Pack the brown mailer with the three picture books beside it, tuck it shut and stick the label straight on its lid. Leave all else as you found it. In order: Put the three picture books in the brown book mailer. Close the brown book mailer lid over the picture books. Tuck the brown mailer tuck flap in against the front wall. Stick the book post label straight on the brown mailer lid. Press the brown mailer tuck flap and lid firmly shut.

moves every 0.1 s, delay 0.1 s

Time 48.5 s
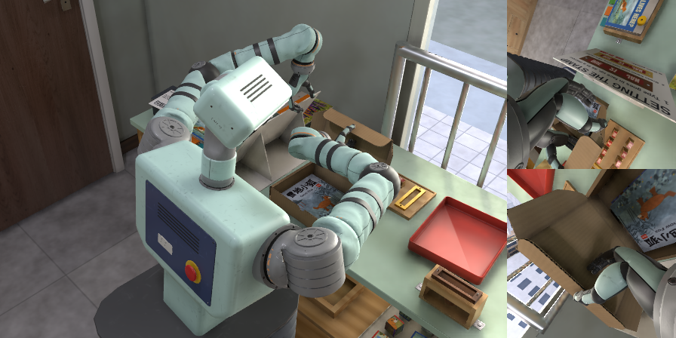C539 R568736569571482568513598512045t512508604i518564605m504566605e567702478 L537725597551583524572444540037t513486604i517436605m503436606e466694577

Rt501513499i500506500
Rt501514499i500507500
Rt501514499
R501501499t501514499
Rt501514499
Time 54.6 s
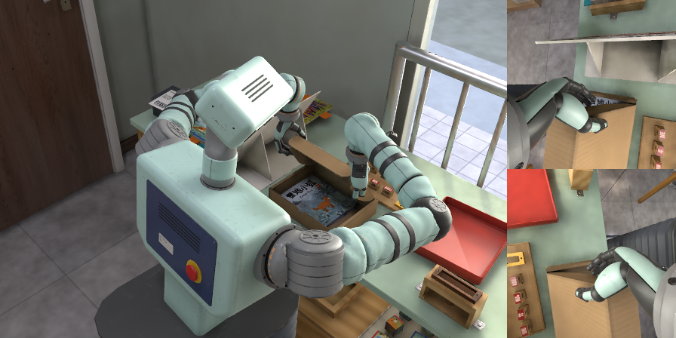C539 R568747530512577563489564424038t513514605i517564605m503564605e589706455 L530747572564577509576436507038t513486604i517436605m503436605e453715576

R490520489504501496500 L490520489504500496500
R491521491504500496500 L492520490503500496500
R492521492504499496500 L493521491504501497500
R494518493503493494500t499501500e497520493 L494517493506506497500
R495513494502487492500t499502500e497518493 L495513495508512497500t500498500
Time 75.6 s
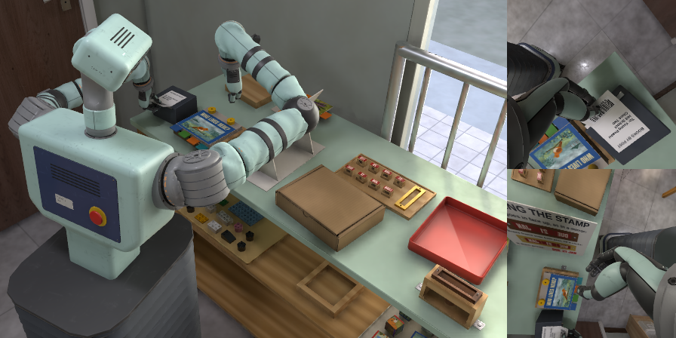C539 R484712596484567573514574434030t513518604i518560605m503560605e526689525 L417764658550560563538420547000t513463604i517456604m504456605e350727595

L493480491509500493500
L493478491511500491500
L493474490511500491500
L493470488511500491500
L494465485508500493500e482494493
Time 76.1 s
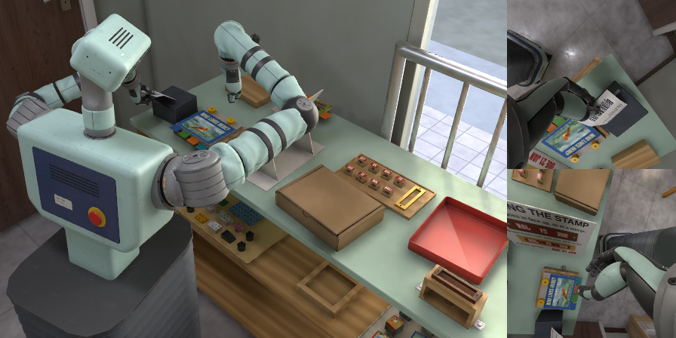C539 R484712595484567573514574435030t513518604i518560605m503560605e526689525 L413752653557539572525408531000t513463604i517456604m504456605e337726590

L497462482505500496500e489488499
L510463472501499499500e500484507
L523466462498497501500
L531469458497497502500
L533470456497497503500
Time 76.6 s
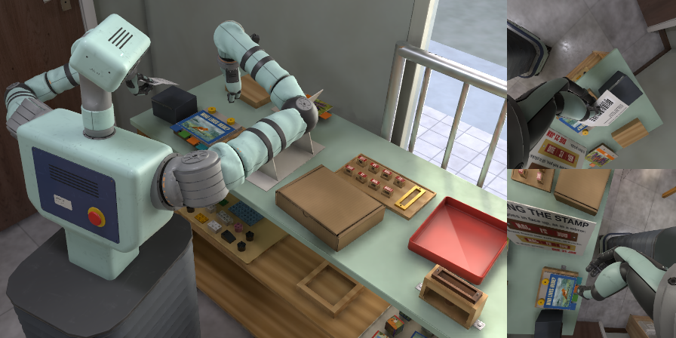C539 R483712595484567573514574435030t513518604i518560605m503560605e526689525 L417733638556533576520406527000t513463604i517456604m504456605e333719591

L532469455496497503500
L532468455496497502500
L533469455496497502500
L533469455496496502500
L533469454496496502500
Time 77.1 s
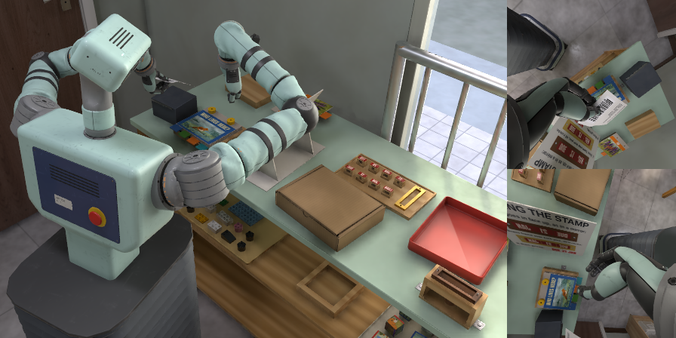C539 R484712595484567573514574435030t513518604i518560605m503560605e526689525 L433719616550539577521408533000t513463604i517456604m504456604e351701602

L531469456497497503500e550457503
L526474463497498502500
L519480472498498501500
L510488484499499501500
L503495494
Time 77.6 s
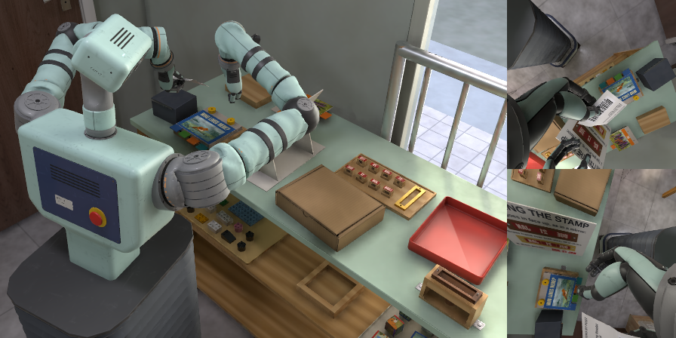C539 R484712595484567573514574435030t513518604i518560605m503560605e526689525 L448705595543545578522411539000t513463604i517456604m504456604e374678603

L500498498
hold
hold
hold
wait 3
L498499500
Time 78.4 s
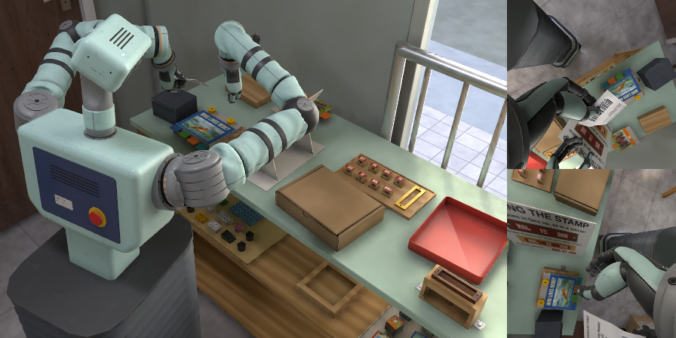C539 R484712595484567573514574435030t513518604i518560605m503560605e526689525 L448704594544545578523411539000t513463604i517456604m504456604e376677602

hold
hold
hold
B500497497
B501486487
B503471473
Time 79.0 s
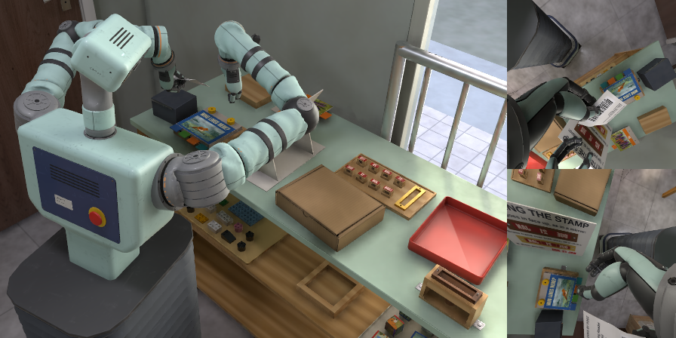C539 R484712595485567573513574434030t513518604i518560605m503560605e526689524 L448704594544545578523411539000t513463604i517456604m504456604e377677602

L508498495500500501500 B503458461
B503449452
B503444447
B503444447
B503448451
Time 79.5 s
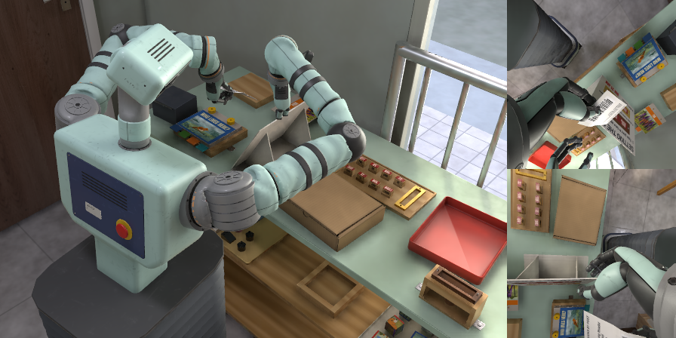C539 R523713571496567574503574433030t513518604i518560605m503560605e553689495 L488704576555546570529411535000t513463604i517456604m504456604e417677595

B503458460
B502471472
B501485486
R494498504
hold
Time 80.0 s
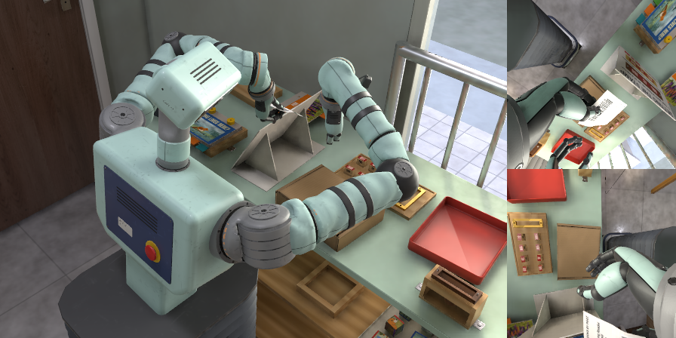C539 R551712547505566575494575434030t513518604i518560605m503560605e570689469 L516704556563546562533411531000t513463604i517456604m504456604e447677585

hold
hold
Li499514493
hold
hold
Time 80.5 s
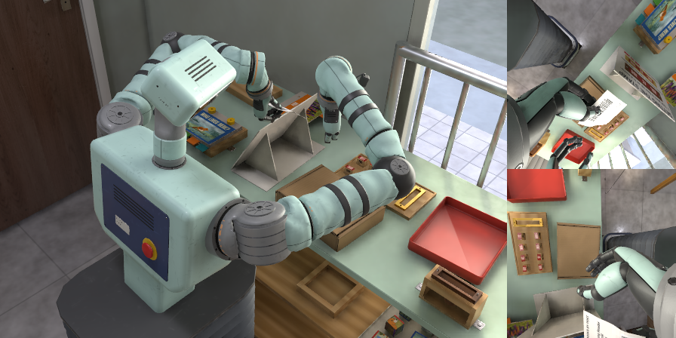C539 R550712548505567574495574433030t513518604i518560605m503560605e570689468 L515704557564546562533411531000t513463604i517456604m504456604e448677585

hold
hold
R507506493 L507511494
R517515486500501500500 L518524489500501500500
R525522481 L527535484500502500500
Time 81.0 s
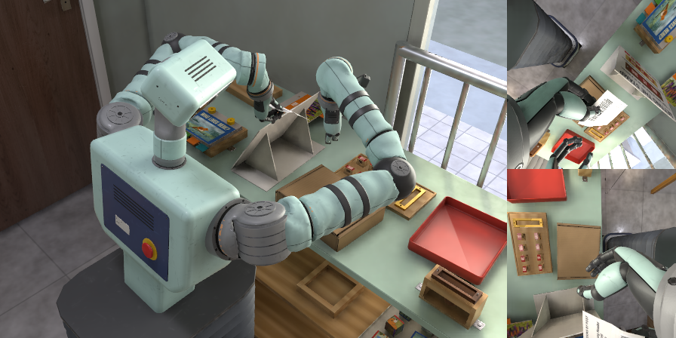C539 R551713547506567574495574433030t513518604i518560605m503560605e571690467 L516706556564546562533411532000t513463604i517456604m504456604e450678584

R530526478500502500500 L531542481500502500500
R531528477 L532545480500502499500e530546484
R530528476500501499500 L531546480500503499500e527549481
R529528477500502499500 L530546480500503499500e524547478
R528527478499502500500 L530544481e520544476
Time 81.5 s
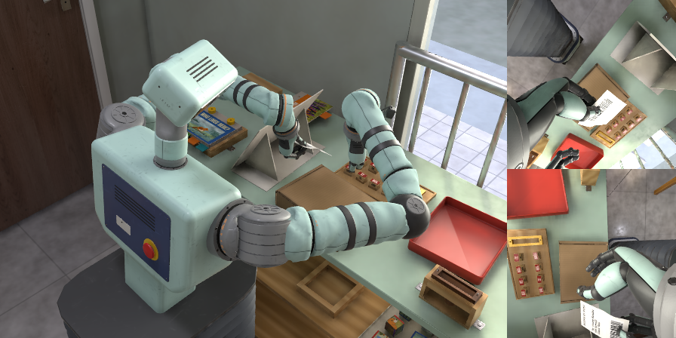C539 R567728535508566574493575434030t513518604i518560605m503560605e576703452 L533730547565546560534411531000t513463604i517456604m504456604e466699577

R524522481499502500500 L525536484500502499500
R518516486 L518527488
R509508493 L508515493500502499500
R501502498 L501504498
L499500500
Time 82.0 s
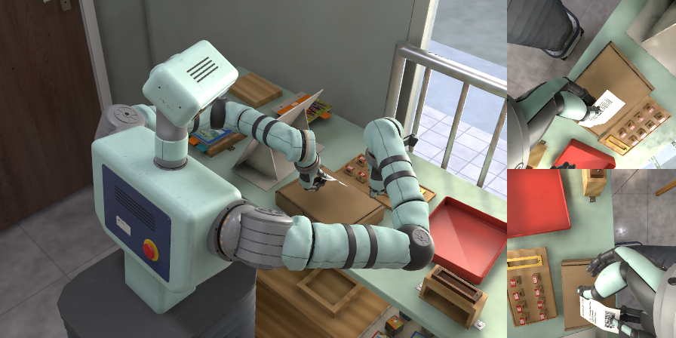C539 R579740526509567574491574434030t513518604i518560605m503560605e577711441 L546748539567546558535411529000t513463604i517456604m504456604e473714566

hold
hold
hold
hold
L498498500
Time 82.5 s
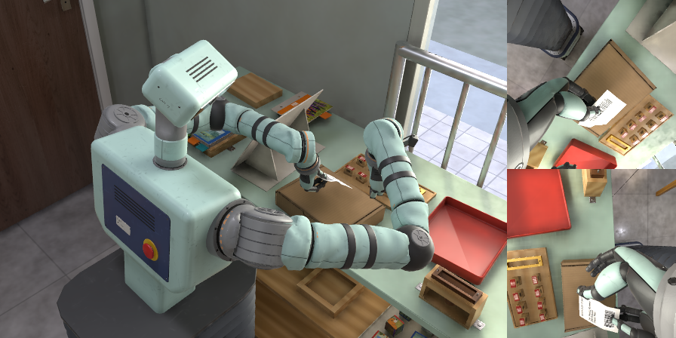C539 R579740526510567574491574433030t513518604i518560605m503560605e577711441 L546748539568546558535411529000t513463604i517456604m504456604e473714566

R497498501
hold
hold
hold
R495503512500497500500 L501505501500500502500
R491509524500494500500 L503511503501500505500
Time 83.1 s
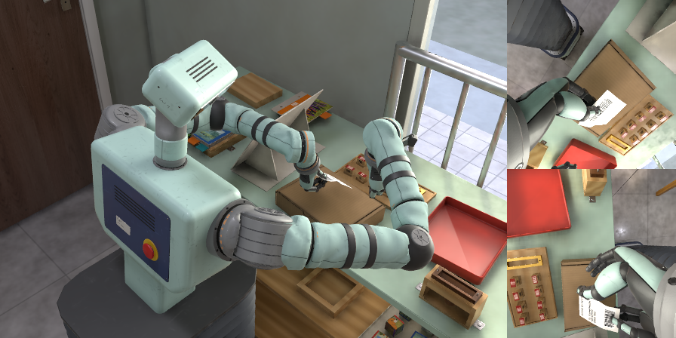C539 R578740527510567574491574433030t513518604i518560605m503560605e576711441 L546748539568546558535411529000t513463604i517456604m504456604e473714566

R488514533500492500500 L504516504501500505500
R484517538501490500500 L503518504501500504500
R481518537501490499500 L501516502
R479518533501491499500e481517533 L498514499500500501500
R480517528500493499500 L496513498
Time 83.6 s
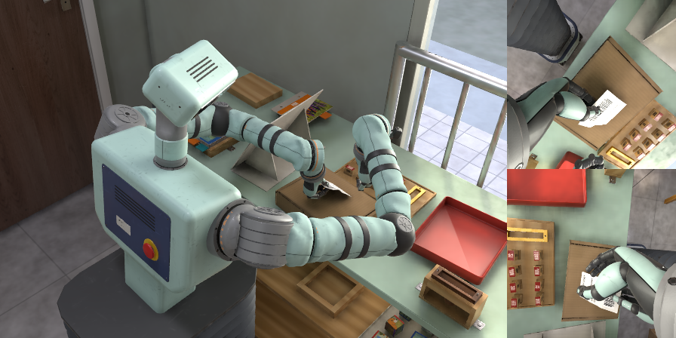C539 R572749544497567574502574433030t513518604i518560605m503560605e571718458 L548757541564550559542413528000t513463604i517456604m504456604e475718563

R482517524500495499500 L496512498
R485517520501496500500 L496511497
R487518515501497500500 L496510497
R491517510 L497507497
R494515506500499499500 L497505498
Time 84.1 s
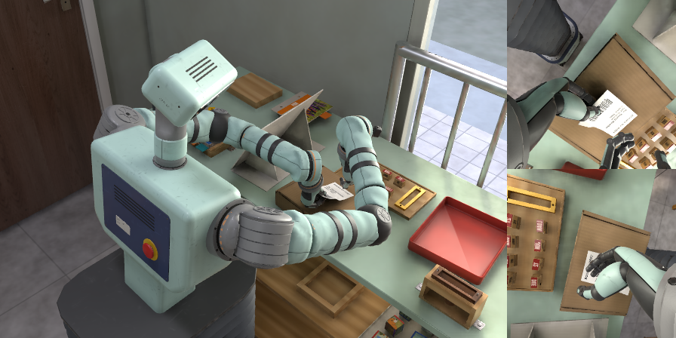C539 R563759557490567573509574434030t513518604i518560605m503560605e562724469 L547765540564550559542414528000t513463604i517456604m504456604e474722562

R496513502 L497503498
R498511500 L498502498
R499507500
R499502499
hold
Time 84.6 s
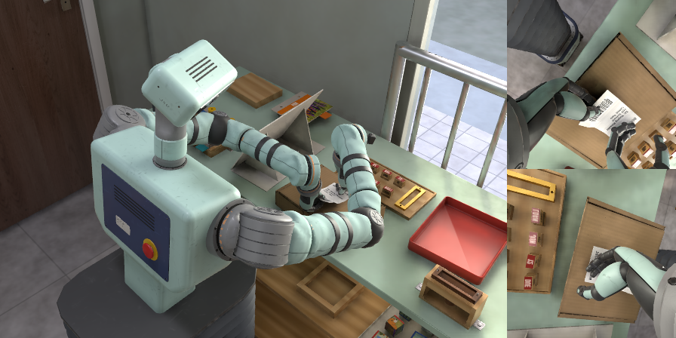C539 R562766559489567573510574433029t513518604i518560605m504558605e560727471 L546767539564550559542414528000t513463604i517456604m504457604e473723562

Rm500503500
Rm500504501
Rm500505501
Lt502478489i499510495m500506497
Rm500506501 Lt500492497i500504499m500502499
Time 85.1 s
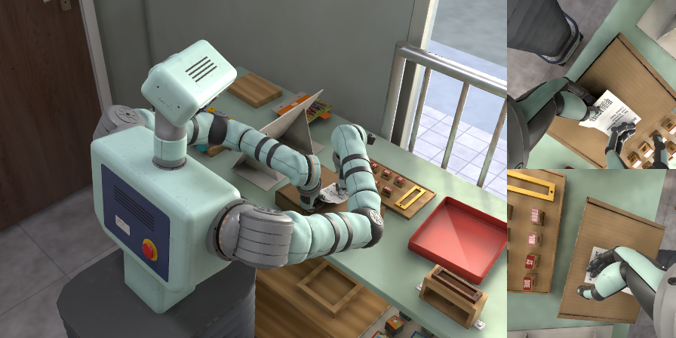C539 R562766559489567573510574433028t513518604i518560605m504557604e560727471 L546767539564550559542414528000t513463604i517456604m504457604e473724562

L499498499499500501500t500501500i500499500m500499500
Rm500506501 Lt500501500m500499500
Rm500507502 L499497500499500501500t500501500i500498500m500498500
L499496500498500502500t500502500i500497500m500497500
Rm500508502 L499495499497500504500t500507499i500493500m500494499
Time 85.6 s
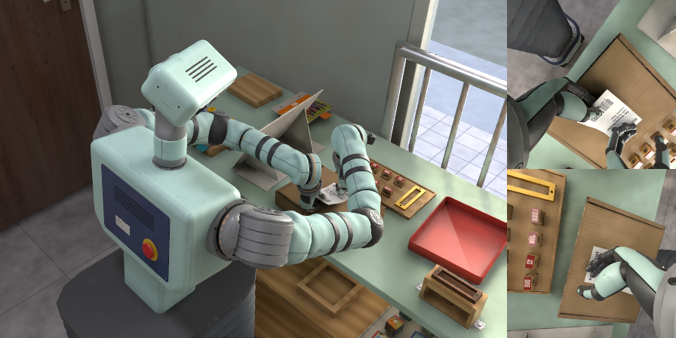C539 R562766559489567573510574433028t513518604i518560605m504558604e560727471 L546767539563552558543415530000t513466605i517455604m504455605e473723562

L499495499496500505500t500510500i500489500m500492500
R499501499501500500500 L498494499495500505500t500508500i501488500m500493500
L496494497496500505500i501490500m500495501
L494494495496500504500m499497500e501500499
Rm500508501 L490495491i500502501
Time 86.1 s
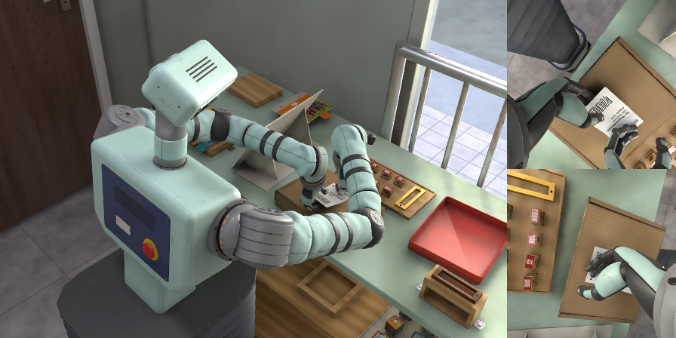C539 R562766559489567573509574434029t513518604i518560605m503559605e560727471 L546766539558561554551421535019t513475604i518441605m504445606e475721562

L485497488499500501500i500506501
L483498486
Rm500508502 L482497489500502501500m500501500
R500501500 L480499496498506501500m500502500
Rm500508502 L477500503496511502500
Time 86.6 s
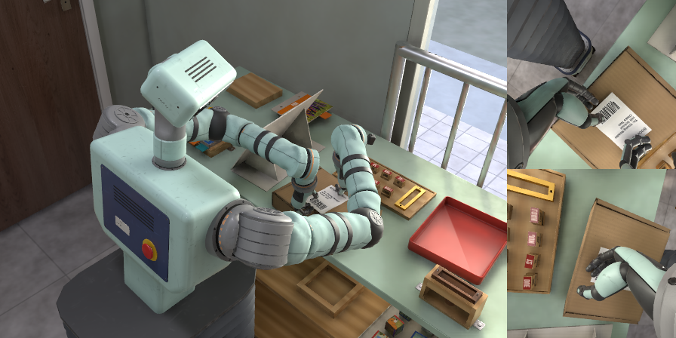C539 R561766559489567573509574434029t513518604i518560605m503559605e560727471 L538765533557564551553423536019t513476605i518445606m503443605e473721563

L474501510495516503500
Rm501508501 L474503514494519503500
L481509513495516502500
L489514510497510501500e479519504
L498514507
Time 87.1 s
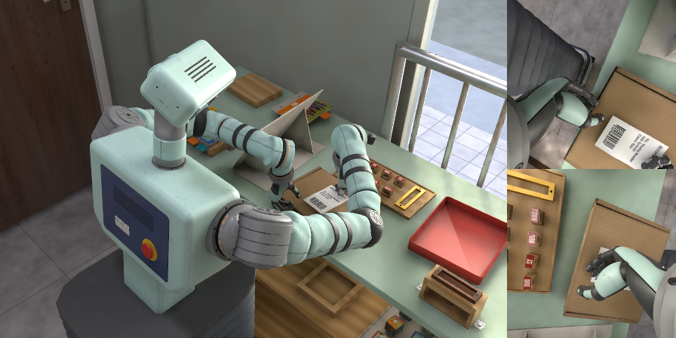C539 R561766559489567573509574434030t513518604i518560605m503560605e560727471 L526767537566570528565428526018t513476605i518445606m503445605e459726573

R500501499 L504513506500501501500
R494501495500499500500 L506509505i500493502
R488501490500497500500 Li500488504
R485501487500496500500m499506501 L503504502i501484505
R483501485500496500500 L503503502i501481505
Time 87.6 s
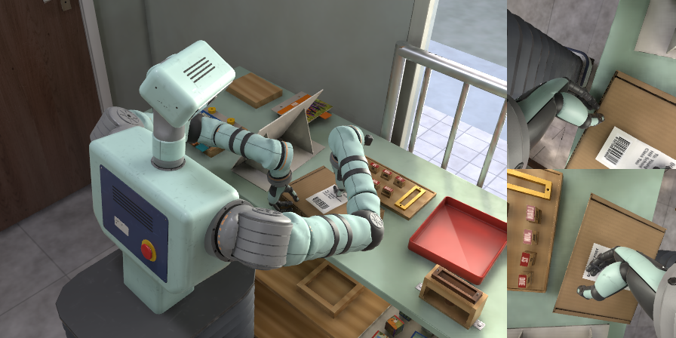C539 R559766557488567573511574434030t513518604i518560605m504561605e560728469 L526772539566571524567430524012t513476605i517457601m503445605e456730573

R483501485500497501500 Li501478506
R483501485500496501500m499506501 Li501476506
R483501485500496501500 Li501474506
R483500486500496501500m499506501 Li501472505
R483500486500496500500 Li502471505
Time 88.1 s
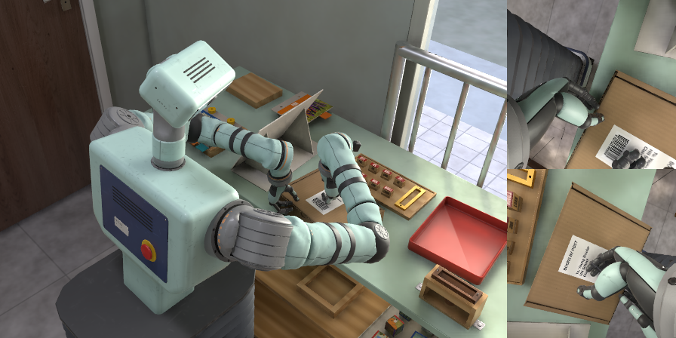C539 R549766549483567572516574435030t513518604i518560605m504561605e563731462 L526771539566571524567429524012t513476605i517456602m503445605e456730573

R484500487500497500500m499505501e500506492 Li502469505
R490500491500498501500 Li502467504
R496500497m499504501 Li502465504
Li502464503
Rm499503500 Li502462503
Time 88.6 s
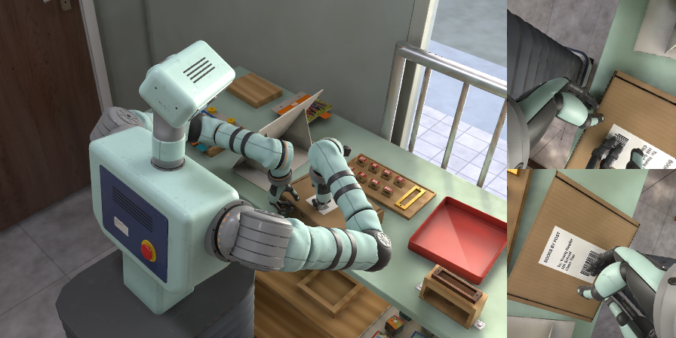C539 R543766543480567572519575436030t513518604i518560605m503562606e563733459 L526771539566571524567429524013t513476605i517454603m503445605e456730573

Li502461502
Rm499502500 Li502460502
R500498500t500496500i500503500m499506500 L501505501t500503500i502457501m500498500
R502488496t500493500i500507500m499511500 L498494500t500508500i502451497m500492500
R505475490500502500500m500511500 L495480501t500509500i502451497
R509468479500508500500m501504500 L492468508500500498500i500492498
R512466467500513500500m501498500 L488461514501500498500t500503500i499522503
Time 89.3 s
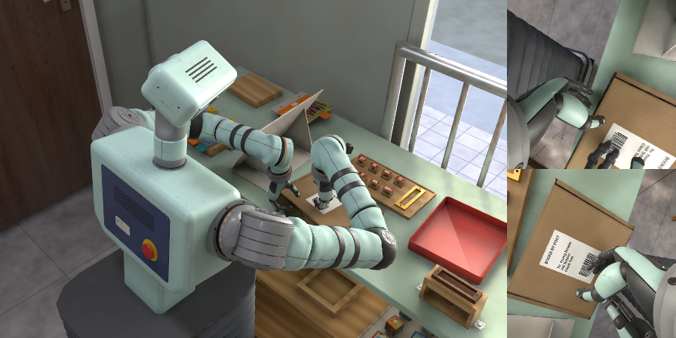C539 R544763542480567572518575436040t513514604i518565605m502569606e566729457 L526769539566571524567430524038t513480605i519417605m503441605e456726575

R515466458500517500500m501496500 L486459519i499527503e487474517
R516467454499520500500 L486459524501500499500
R517468454499520500500 L486460527501500498500i499508500
R517469456499520501500 L487461527501499498500
R515474464499517501500e506473469 L489467522i500501500
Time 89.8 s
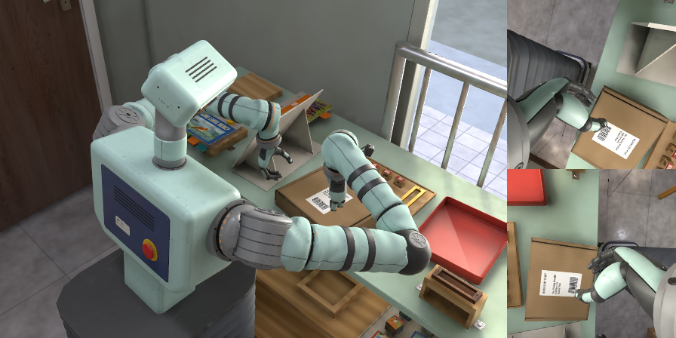C539 R553743520505566575497575434044t513511604i518567605m503568606e577712438 L519746551569568525564427523036t513485605i518436606m503437605e448711585

R510480473499512500500e503481476 L491475516501500499500
R506488484499507500500 L495485509
R502495494 L498494504
hold
L499499500
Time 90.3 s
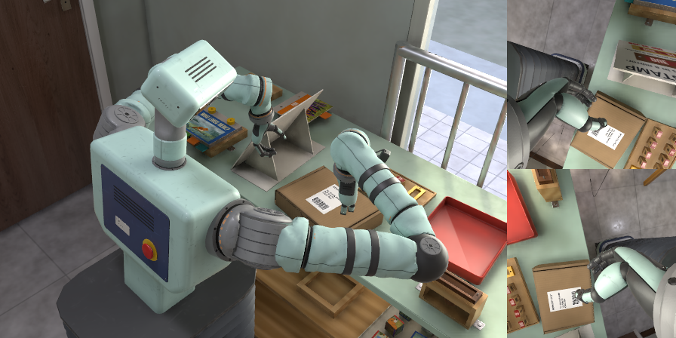C539 R559735507519566572483575436044t513511604i518567605m504568606e578703427 L515735559570567526563426523035t513484605i518437606m503437605e442703588

hold
hold
hold
hold
R499499499
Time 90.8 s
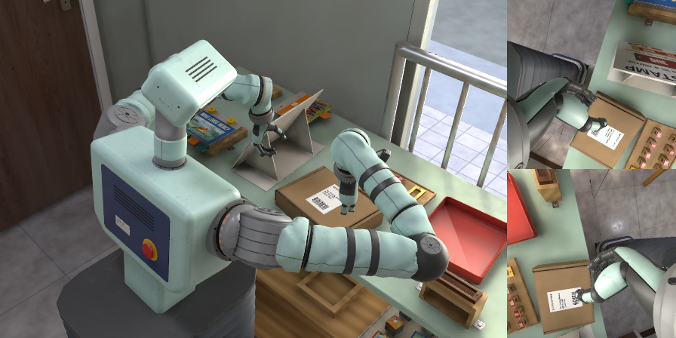C539 R559735507519567572483574435044t513511604i518567605m504568606e578702427 L515735559570567526563426523035t513484605i518437606m503437605e442703588

hold
R499499499
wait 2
R494507511500497500500
R488517525500494500500
R484524536500492500500
R481528542500489500500
R479530544501488499500
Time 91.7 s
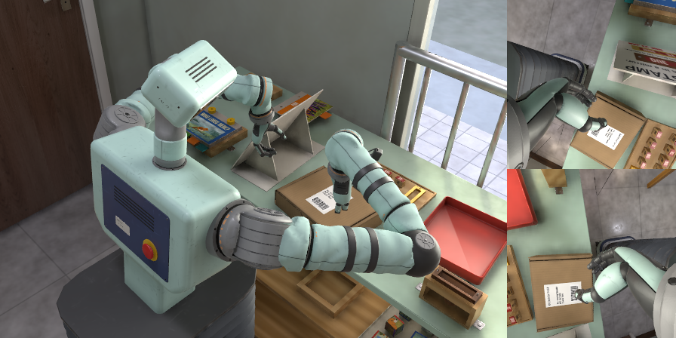C539 R556740514514567573487574434044t513511604i518567605m504568606e577710437 L515735559570567526563426523035t513484605i518437606m503437605e442703588

R478530544501488499500e480535541
R480529538501489500500e478533534
R484527529501490500500e480528524
R490523519501492499500
R494519510501495499500
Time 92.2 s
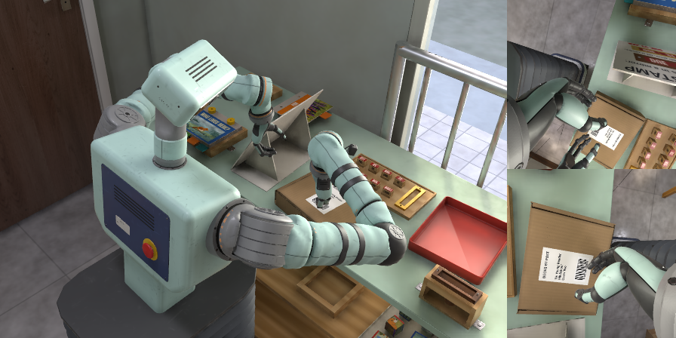C539 R545759539497567574502574433044t513511604i518567605m504568606e568726457 L515735559570567526563426523035t513484605i518437606m503437605e442703588

R496512504
R498506500501499500500
hold
R500501499
R500501500
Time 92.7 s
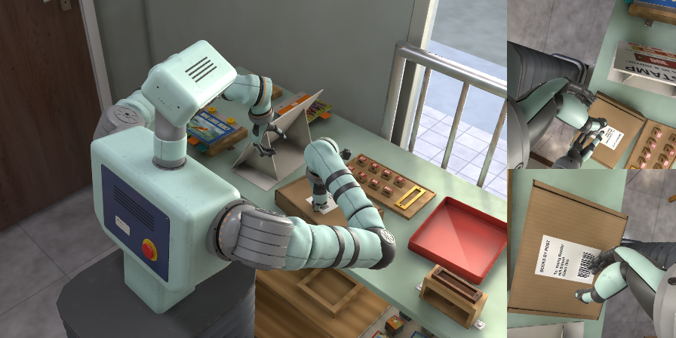C539 R543765542493567574506574433042t513511604i518567605m504565605e565731458 L515735559570567526563426523035t513484605i518437606m503437605e442703588

Rm500504500
hold
Rm500505500
R500499500m500506501
R500491498500501500500m500507501
R501481495500503500500
R506472485501506500500m500501500
R511466473501508500500m500498500
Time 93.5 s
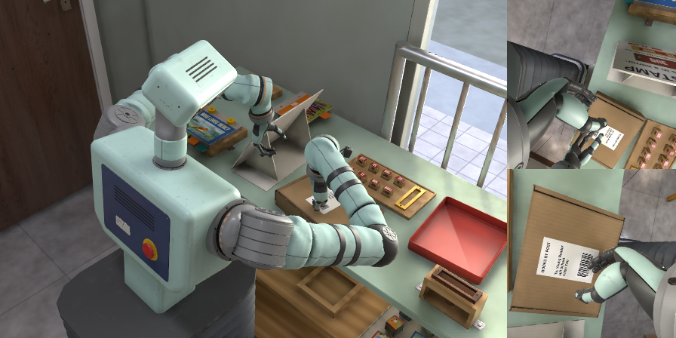C539 R543762541495567574505574433045t513511604i518567605m504571605e566728458 L515735559570567526563426523035t513484605i518437606m503437605e442703588

R516466462500510500500m500497500
R519466454499512500500
R521467452499513500500e516471458
R521468454499513500500
R517473461499510500500
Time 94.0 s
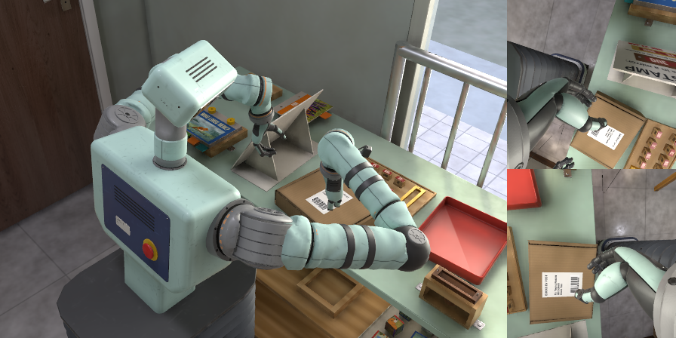C539 R553744520510566574491575434044t513511604i518567605m504568605e576712440 L515735559570567526563426523035t513484605i518437606m503437605e442703588

R512480471499508500500
R507488484
R502494494
hold
hold
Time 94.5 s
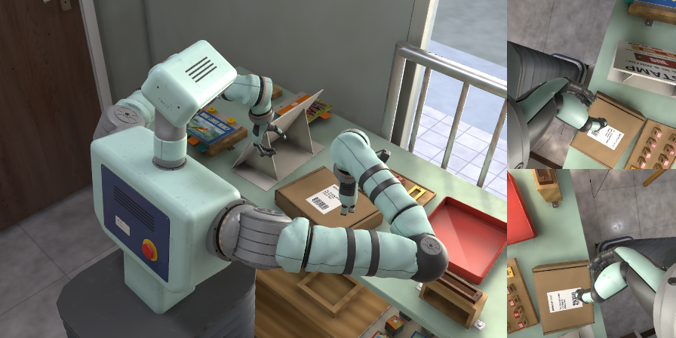C539 R559735507519567572484574435044t513511604i518567605m504568605e578703427 L515735559570567526563426523035t513484605i518437606m503437605e442703588

hold
hold
hold
hold
hold
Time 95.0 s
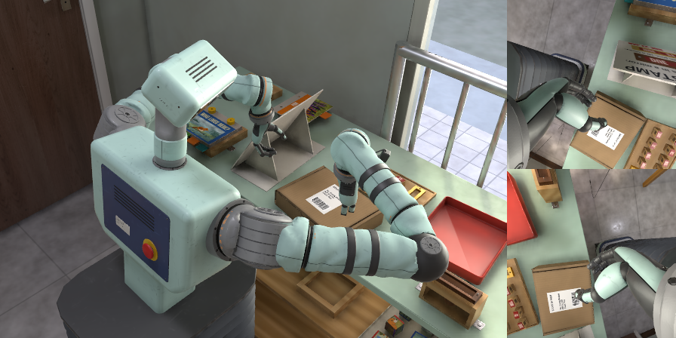C539 R559735507519567572484574435044t513511604i518567605m504568605e578702427 L515735559570567526563426523035t513484605i518437606m503437605e442703588

hold
hold
hold
hold
hold
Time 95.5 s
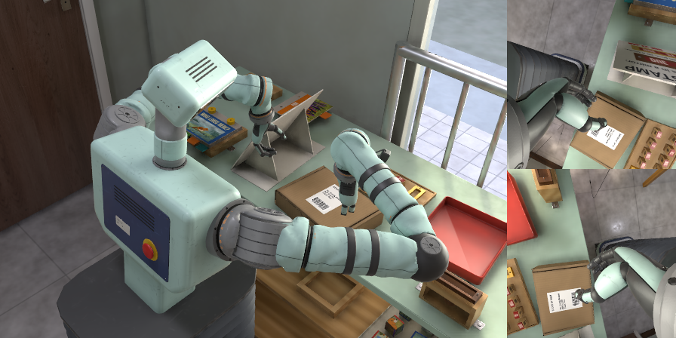C539 R559735507519567572484574435044t513511604i518567605m504568605e578702427 L515735559570567526563426523035t513484605i518437606m503437605e442703588

done
